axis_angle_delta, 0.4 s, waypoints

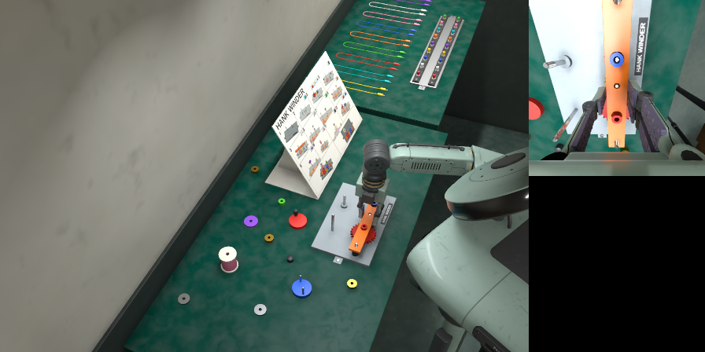R 557 -105 63, 0 0 -100, -89 -47 0, 33. Base. Camera -140 713 1361, 57 -38 -73, -60 -80 -6

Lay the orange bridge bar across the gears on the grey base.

position: 0.0 0.0 -0.4; rotation: -0.23 0.97 -0.10 0.1; gripper: 0.1
